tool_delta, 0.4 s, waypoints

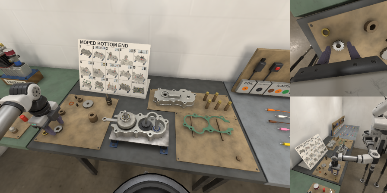R -412 538 333, 0 100 -1, 13 0 99, 52. Base. Camera 1388, 0 71 70, 100 0 0

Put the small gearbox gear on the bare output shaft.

R500500509500500500460
